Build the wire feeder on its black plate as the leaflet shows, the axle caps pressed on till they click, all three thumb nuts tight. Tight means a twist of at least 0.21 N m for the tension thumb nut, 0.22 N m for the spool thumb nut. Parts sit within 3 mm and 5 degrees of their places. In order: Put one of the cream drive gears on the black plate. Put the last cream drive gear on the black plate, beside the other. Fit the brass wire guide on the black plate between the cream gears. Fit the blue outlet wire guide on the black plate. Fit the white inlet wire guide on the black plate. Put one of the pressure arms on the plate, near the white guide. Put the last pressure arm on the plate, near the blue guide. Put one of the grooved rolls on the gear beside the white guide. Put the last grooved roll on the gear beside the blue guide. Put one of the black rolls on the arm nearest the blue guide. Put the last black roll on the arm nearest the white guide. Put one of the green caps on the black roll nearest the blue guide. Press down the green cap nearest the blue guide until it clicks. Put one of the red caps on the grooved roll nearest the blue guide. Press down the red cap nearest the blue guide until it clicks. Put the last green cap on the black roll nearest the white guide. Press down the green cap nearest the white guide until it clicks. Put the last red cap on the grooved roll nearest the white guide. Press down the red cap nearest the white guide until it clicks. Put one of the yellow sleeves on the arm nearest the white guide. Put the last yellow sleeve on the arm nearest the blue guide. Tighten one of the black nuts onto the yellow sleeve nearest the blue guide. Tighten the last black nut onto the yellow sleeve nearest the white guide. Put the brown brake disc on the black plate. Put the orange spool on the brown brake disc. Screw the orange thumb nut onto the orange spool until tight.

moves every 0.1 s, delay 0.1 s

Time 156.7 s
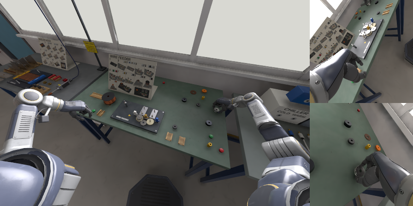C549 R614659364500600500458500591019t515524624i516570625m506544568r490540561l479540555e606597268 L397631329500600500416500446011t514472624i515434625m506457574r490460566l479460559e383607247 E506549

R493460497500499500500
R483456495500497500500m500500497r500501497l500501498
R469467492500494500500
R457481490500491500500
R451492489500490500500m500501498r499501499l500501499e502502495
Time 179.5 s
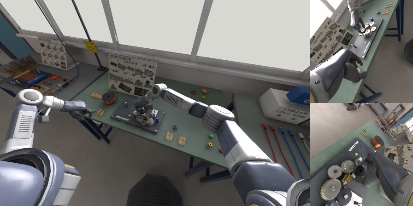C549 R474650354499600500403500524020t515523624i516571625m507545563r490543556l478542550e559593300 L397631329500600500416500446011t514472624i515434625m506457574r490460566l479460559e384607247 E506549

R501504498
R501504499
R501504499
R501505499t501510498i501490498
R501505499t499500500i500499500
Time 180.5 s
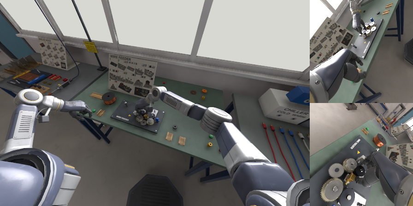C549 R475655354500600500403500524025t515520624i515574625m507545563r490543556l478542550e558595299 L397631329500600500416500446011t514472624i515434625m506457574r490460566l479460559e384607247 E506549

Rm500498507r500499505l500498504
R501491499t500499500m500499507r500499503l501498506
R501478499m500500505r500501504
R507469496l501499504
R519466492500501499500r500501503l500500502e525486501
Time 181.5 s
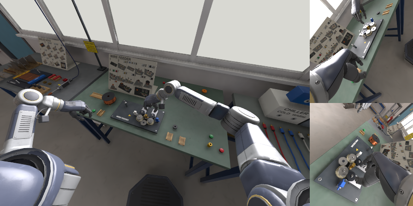C549 R493640347500600501404500529023t515521624i515573625m507543574r490540566l479539560e580591295 L397631329500600500416500446011t514472624i515434625m506457574r490460566l479460559e384607247 E506549

R550500481499504500500t500502500i500497500m499500500r500500501l501500500
R550500480499504500500t500506499i500493499m500500499r500500499l500500499e536506467
R551501480500505500500t499496501i499504501m500500501r500500501l500500501e534504464
R551501481500505500500e530504462
R550500481499504499500
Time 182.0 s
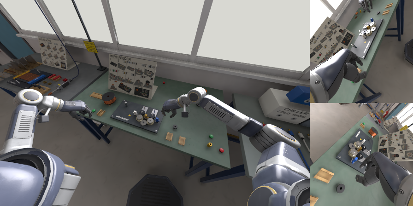C549 R520640337500600501408499538014t515526624i516566625m506543573r490540565l478539559e602595276 L397631329500600500416500446011t514472624i515434625m506457574r490460566l479460559e384607247 E506549

R550500481499504499500i500502500m500500501
R550501482500505500500e519503459
R550500482500505500500e517500459
R550500481499505500500e513500460
R550500481499504499500e509501461
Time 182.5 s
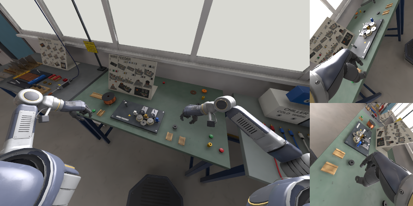C549 R548640327500600501412499547020t515522624i515571625m506543574r490540566l478539560e614597252 L397631329500600500416500446011t514472624i515434625m506457574r490460566l479460559e384607247 E506549

R549500481500504499500e507499463
R549501481500505500500e505498464
R550502481499505500500e502499467
R545507484499504500500e499501473
R535516487500503500500e496504480
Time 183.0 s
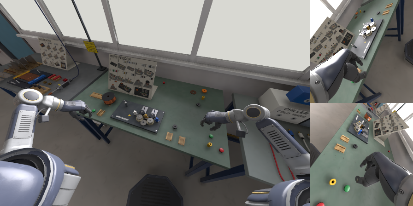C549 R576641317500600500416500555020t515522624i515571625m506543574r490540566l478539560e617597230 L397631329500600500416500446011t514472624i515434625m506457574r490460566l479460559e384607248 E506549

R523520491500502499500
R511519495
R503513498
hold
hold
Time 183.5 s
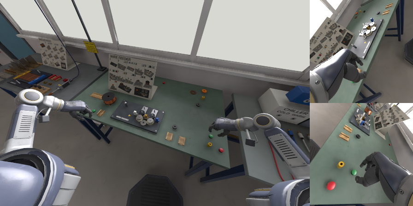C549 R587650313500600500418500557020t515522624i515571625m506543574r490540566l478539560e614601224 L397631329500600500416500446011t514472624i515434625m506457574r490460566l479460559e384607248 E506549

hold
hold
hold
R499500500
hold
hold
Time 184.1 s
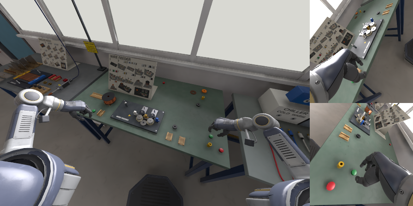C549 R586651313501600500418500557020t515522624i515571625m506543574r490540566l478539560e614601224 L397631329500600500416500446011t514472624i515434625m506457574r490460566l479460559e384607248 E506549

hold
R500506499
R500514499
R499517498500500501500
R499517498
R500514499
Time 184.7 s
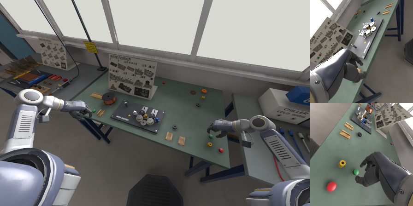C549 R586655313500600500418500557020t515522624i515571625m506543574r490540566l478539560e613603224 L397631329500600500416500446011t514472624i515434625m506457574r490460566l479460559e384607248 E506549

R499510499t501505500i500497500
R499506499t500513500i500489500
R500503499t500513500i500489500
Rt500507500i500493500
Rt501507498i501495498m500500499r500500499l501500499
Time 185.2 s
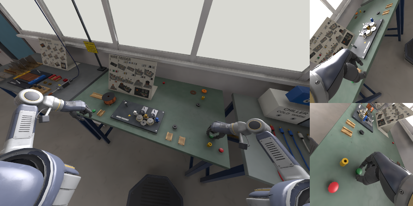C549 R586660313500600500418500557010t515528625i515564626m506543574r490540566l478539560e611606224 L397631329500600500416500446011t514472624i515434625m506457574r490460566l479460559e384607248 E506549

Rt502512496i502490496m500500497r500500497l501500497
Rt502516494i502487495
R499503499500500501500t501516495i501489496m500500497r500500497
R499502499t501516495i502488496m500500497r500500497l501500498
R499500499t501516496m500500497l501500498
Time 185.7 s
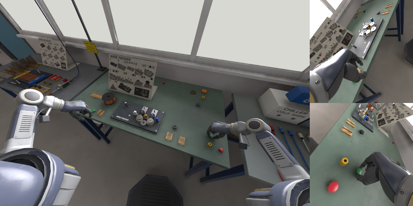C549 R586660313500600500418500558008t515529624i515562625m507543571r490540563l479539557e611606224 L397631329500600500416500446011t514472624i515434625m506457574r490460566l479460559e384607248 E506549

R499488499m500500497r500500497l500500498e505493500
R498473500m500500497r500500497l500500498e509487500
R494462501t501511498i501492498m500500497l500500498e510484504
R486458504500499500500t500507499i500495499m500500497r500501498l500501498
R473467509500498500500m500501498
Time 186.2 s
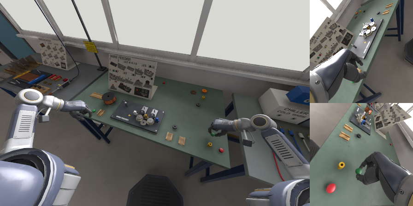C549 R585650313500600500418500558008t515530624i516563625m507544567r490540559l479540554e614601224 L397631329500600500416500446011t514472624i515434625m506457574r490460566l479460559e383607248 E506549

R461481514500497500500t501506498r499502500l500501499
R456492516500496500500r499502500e501497531
R454498516500496500500e499498534
R453500516500497500500t500507498i501493498e496500536
R453500516501497501500e493500537
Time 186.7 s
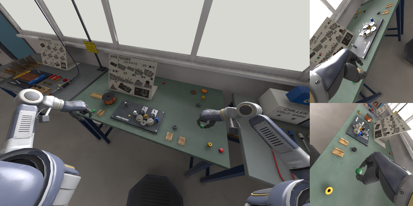C549 R567640320500600499415500553009t515530624i515563625m507544565r490542558l478541552e616597239 L397631329500600500416500446011t514472624i515434625m506457574r490460566l479460559e384607248 E506549

R454500516501496501500
R455500516500496500500t500509498i501491498r500500499
R454500516500496500500t501507498i501493498m500500499l500501500
R454500516501497501500e482498539
R454499516501497501500e479496538
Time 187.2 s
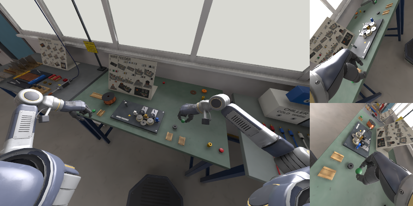C549 R538641331500600499411501546009t515530624i515563625m507545564r490542557l478541552e610597261 L397631329500600500416500446011t514472624i515434625m506457574r490460566l479460559e384607247 E506549

R454499515501496500500t500509498i501492498e475496538
R454500515501496500500t500510497i501490497r500501499l500500499e472497536
R454500516501497501500t501512497i502489497e468497535
R454500516501497501500t501513497i502487496m500501499e466495533
R456502515501497500500t501514496i502486495
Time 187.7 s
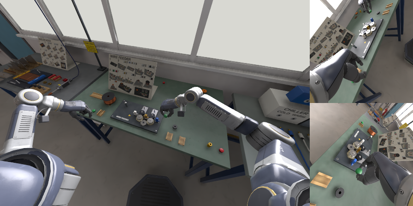C549 R512641340500600499408500540008t515531624i515563625m507544564r490543557l478542551e596595282 L397631329500600500416500446011t514472624i515434625m506457574r490460566l479460559e384607247 E506549

R462505513501497500500
R470510510500497501500
R483513506
R494512502
R500507500501500500500t501512497i502489497r500500499
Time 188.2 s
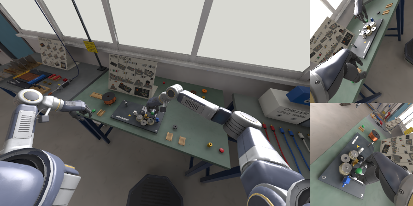C549 R493645347500600499406500535009t515531624i515563625m507545563r490543556l478542551e580595293 L397631329500600500416500446011t514472624i515434625m506457574r490460566l479460559e384607247 E506549

R501502499501500500500t501507498i501493498
Rt501506499i501494499m500499501r500500501
Rl501500501
R501499499501500500500m500499502
R502499498503500500500r500499501
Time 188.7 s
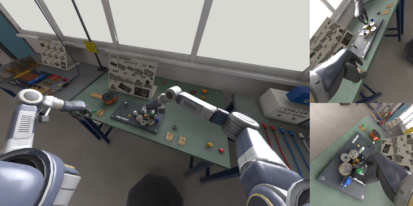C549 R492647348499600500406500535009t515530625i515563625m507545564r490543557l478542551e579596293 L397631329500600500416500446011t514472624i515434625m506457574r490460566l479460559e384607247 E506549

R503500497504500500500
R503502497
R501504498e500498501
R500504499e499498502
R501504499
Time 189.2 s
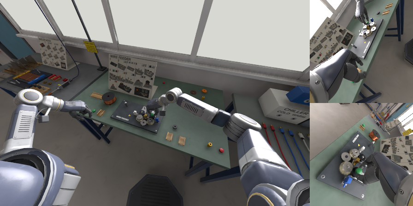C549 R493648347500600504406498535009t515530625i515563625m507544565r490542558l478542552e580596292 L397631329500600500416500446011t514472624i515434625m506457574r490460566l479460559e384607247 E506549

R501504499
R501504499
hold
hold
hold
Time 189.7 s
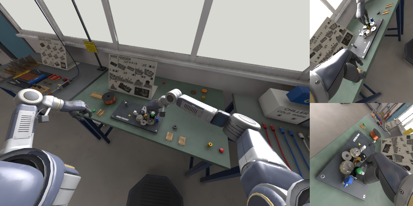C549 R493650347500600504406498535009t515530625i515564626m507544565r490542558l478542552e580596292 L397631329500600500416500446011t514472624i515434625m506457574r490460566l479460559e384607247 E506549

Rt500503499i500496499
Rt500501500i500500501
Rt500498500i500502500
Rt500497500i500503500
R501500499t500496500i500504499
Rt500495500i500504500m500500502r500500502l500499501
Rm500501504r500499505l500498503
Rt500498500i500501500m499500506r500499504l500499502
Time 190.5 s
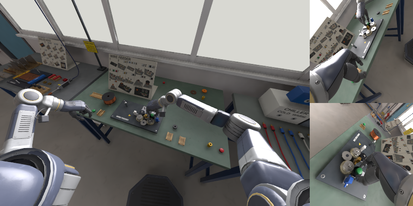C549 R493650347500600504406499535016t515526625i515568625m507544565r490542558l478541552e580597292 L397631329500600500416500446011t514472624i515434625m506457574r490460566l479460559e384607247 E506549

Rm499500506r500500503l501498503
Rm500500502r500500502l501499505
R499494500499500500500m500500502r500500502
R495485502497500499500m500500502r500500502
R490486503497500499500m500499503r500500502
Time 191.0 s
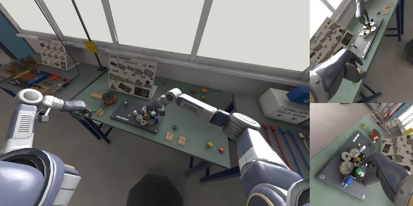C549 R492649348500600502406499535018t515524625i515570626m506544572r490541564l479539559e580596292 L397631329500600500416500446011t514472624i515434625m506457574r490460566l479460559e384607247 E506549

R486495505
R489504504r500499501
R495509501r500499501
R500510499
Rt501503500
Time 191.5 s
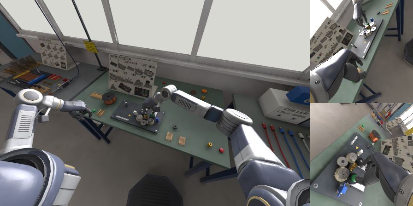C549 R487647350501600500406501535021t514521625i515570626m506543574r490540566l479539559e574594296 L397631329500600500416500446011t514472624i515434625m506457574r490460566l479460559e384607248 E506549

Rt501504500
hold
Rt501505499
hold
hold
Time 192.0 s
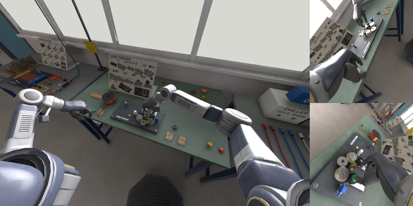C549 R487647351501600500406501535020t515522624i515570626m506543574r490540566l479539559e573594297 L397631329500600500416500446011t514472624i515434625m506457574r490460566l479460559e384607248 E506549

Rt500506500
R502499497t500506500
R505483496e509493499
R516475491500499502500t501500500i500502500e521491495
R533482481500498501500t500496500e533498486
R543493475500497501500t500495500i500501500e539505477
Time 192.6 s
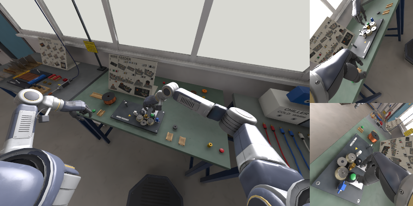C549 R491642348501600500406501534014t515528624i515570626m506543574r490540566l479539559e578592295 L397631329500600500416500446011t514472624i515434625m506457574r490460566l479460559e384607247 E506549

R546497474500497501500
R546500475500497500500
R546501475500496500500t500499500
R545501475499496500500e531504466
R546501474499497500500e528502465
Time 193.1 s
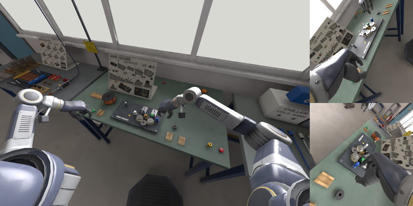C549 R514640335499600501404499529020t515523624i515571626m506543574r490540566l479539559e598596279 L397631329500600500416500446011t514472624i515434625m506457574r490460566l479460559e384607247 E506549

R547500474499496499500e525503462
R546500474499496500500e521503461
R546501475500497500500e519502460
R546501475500497500500e516501460
R546500475499496500500e512500462
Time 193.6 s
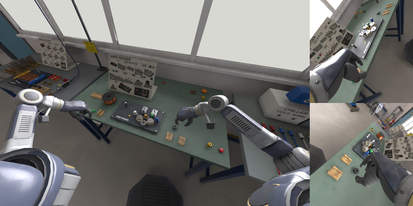C549 R539640321499600501403499523020t515522624i515571626m506543574r490540566l479539559e612598257 L397631329500600500416500446011t514472624i515434625m506457574r490460566l479460559e384607247 E506549

R545501475499496500500e510498463
R545501475499497500500
R546500475499497499500
R546500475500497499500
R546500475500496500500e503493470
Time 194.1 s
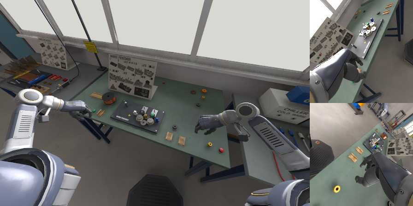C549 R562640309499600500402499518020t515522624i515571626m506543574r490540566l479539559e617597235 L397631329500600500416500446011t514472624i515434625m506457574r490460566l479460559e384607248 E506549

R545501475499496500500e502492473
R545503475499497500500e501493476
R540508478499498500500
R532516483499498500500
R520520489500498499500
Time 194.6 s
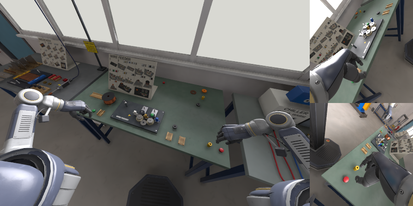C549 R589642294498600500401498511020t515522624i515571626m506543574r490540566l479539559e617595219 L397631329500600500416500446011t514472624i515434625m506457574r490460566l479460559e383607248 E506549

R509519495500499499500
R502513498
hold
hold
hold
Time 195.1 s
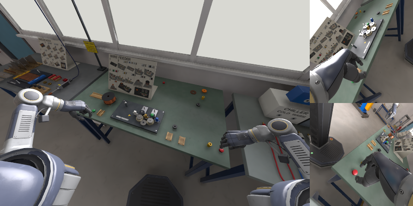C549 R594650291499600500400499510020t515522624i515571626m506543574r490540566l479539559e615598217 L397631329500600500416500446011t514472624i515434625m506457574r490460566l479460559e383607248 E506549

R498511499
R496522500500500499500e496507501
R497523500e497506502
R499517500t500504500i500495500e497505502
R500510499t500512500i500488500
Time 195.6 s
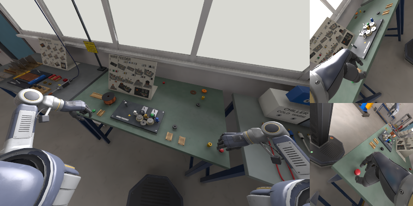C549 R593658291500600500400500510020t515522624i515571626m506543574r490540566l479539559e614600218 L397631329500600500416500446011t514472624i515434625m506457574r490460566l479460559e384607248 E506549

R500505499i501488500
Rt500510500i500493500
Rt500500499i500494498
Rt501506498i502489497m500500498r500500499l500500499
Rt502511496i503484495m500500497r500500497l500500497
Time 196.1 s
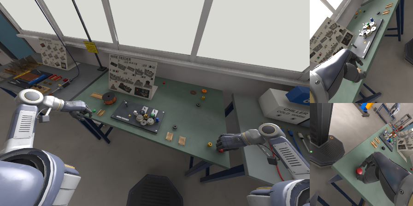C549 R593660292499600500400499509009t515531625i515565627m506543574r490540566l479539559e613601218 L397631329500600500416500446011t514472624i515434625m506457574r490460566l479460559e384607248 E506549

Rt502514496i503484495m500500497l501500497
Rt501515496i502483495m500500497r500500497
R502500498t501514496m500500497r500500497l501501498
R502488498m500500497l500500498
R500473499m500500497r500500497l500500498
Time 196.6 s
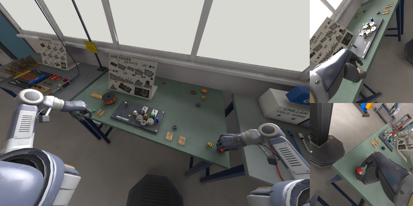C549 R593660292500600500400500509008t515531624i515563626m507544570r490540562l479539556e613601218 L397631329500600500416500446011t514472624i515434625m506457574r490460566l479460559e384607248 E506549

R493461502t501509498i502489497m500500497r500500497l500500498e509485501
R484458506500501500500t500506499i501493498m500500497l500501498e509485505
R472468511500502500500t500507498i501492498m500500497r500501498e506491511
R461482516500503500500i501493498m500501498l500501499e503499518
R456492519500503500500r499502499l500501499e501504523
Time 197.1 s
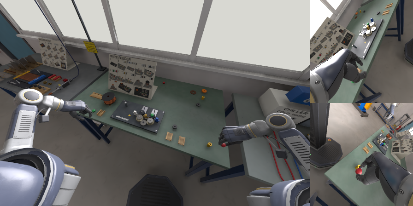C549 R586642295500600500401500511009t515529625i515562626m507544565r490540558l479540553e617595220 L397631329500600500416500446011t514472624i515434625m506457574r490460566l479460559e384607248 E506549

R455498520500504500500l500501500e500506526
R454500519500504500500t501508498i501492498e499505529
R454500519501503500500t501510497i501490497e497506531
R454500519501503500500t501511497i502489497m500500499r500501499l500500499e495505534
R454500519501504501500t501512496i502488496e493504536
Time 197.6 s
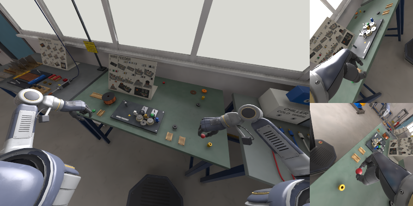C549 R561640306501600499402501517009t515530624i515563626m507545564r490542558l478541552e617597235 L397631329500600500416500446011t514472624i515434625m506457574r490460566l479460559e384607248 E506549

R454500519501504501500t501514496i502486495
R454500519501503500500t501515496i502485495r500501499l500501499
R455500520500503500500
R455500520500504500500m500500499e482500541
R455500520501504500500e480497540
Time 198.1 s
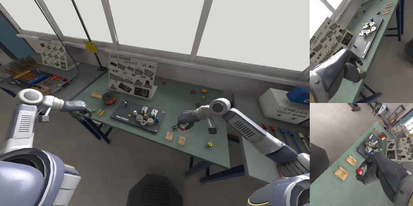C549 R535640318501600499403501524008t515530624i515562625m507545563r490543556l478542551e611599257 L397631329500600500416500446011t514472624i515434625m506457574r490460566l479460559e384607248 E506549

R455500519501503500500e477497539
R455500519501503500500e473497538
R455500520501504500500e471497536
R456501520501504500500e468496534
R457501520501503501500e466496530
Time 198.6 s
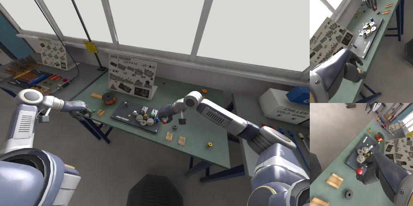C549 R512641328501600499404501530008t515530624i515562625m507545563r490543556l478542551e597597280 L397631329500600500416500446011t514472624i515434625m506457574r490460566l479460559e384607247 E506549

R462505517501503501500e468498524
R470510513501503500500
R484512508
R494512504
R500508501t501513496i502488496
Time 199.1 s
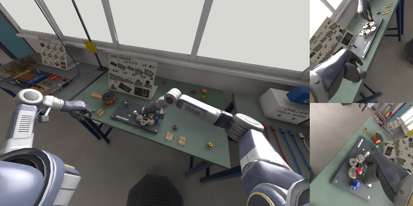C549 R491645337501600499406502535008t515530624i515562625m507545563r490543556l478542551e582596291 L397631329500600500416500446011t514472624i515434625m506457574r490460566l479460559e384607247 E506549

Rt501508498i501492498
Rt501507498i501494498m500500501r500499500l501499501
Rm500500502r500499501
hold
Rt500507498r500500501l500500501
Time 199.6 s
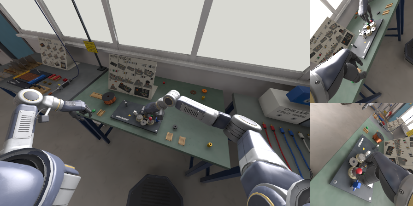C549 R490647338501600500406501535009t515530624i515563626m507545563r490543556l478542551e581597291 L397631329500600500416500446011t514472624i515434625m506457574r490460566l479460559e384607247 E506549

hold
hold
hold
R501500498501500501500
R500500498503500501500
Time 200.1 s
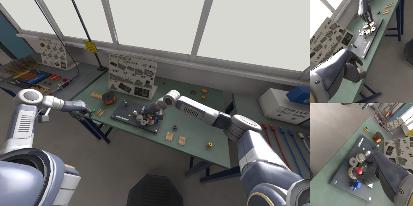C549 R490647338501600500406501535009t515530624i515563625m507545564r490543558l478541552e581597291 L397631329500600500416500446011t514472624i515434625m506457574r490460566l479460559e384607247 E506549

R500501498503500501500
R500503498502500501500
R501504498
R501504499
R501505499
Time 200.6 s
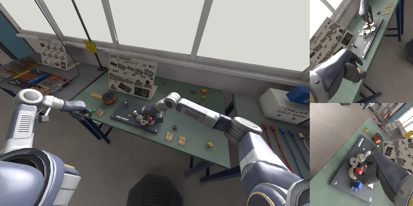C549 R490648338499600503406498535009t515530624i515563625m507545564r490543558l478541552e582599289 L397631329500600500416500446011t514472624i515434625m506457574r490460566l479460559e384607247 E506549

R501505499
R501504499
Rt500508498i501491498
Rt501509498i502489498r500500499
Rt501506499i501492499
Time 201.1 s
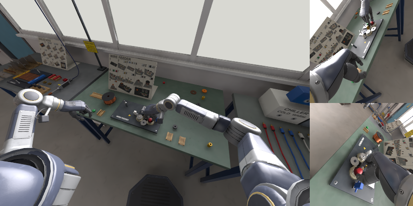C549 R490650338499600503406498535009t515531624i515563626m507545564r490543558l478541552e582600289 L397631329500600500416500446011t514472624i515434625m506457574r490460566l479460559e384607247 E506549

Ri501492498
Rt500503499i500496499r500500501
Rt500500499i500500499
Rt500499500i500501500
Rt500497500i500502500
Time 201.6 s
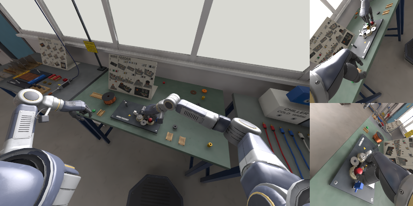C549 R490650338500600503406498535010t515530624i515565626m507545564r490542558l478541552e582600289 L397631329500600500416500446011t514472624i515434625m506457574r490460566l479460559e384607247 E506549

Rt500496500i500503500r500500499
Rt500495500i500505499m500500502r500499501l500500501
Rt500497500m500499505r500498503l501498503
Ri500502500m500500504r500498504l500499503
R499494500499500500500m499500506r500498504l501498503
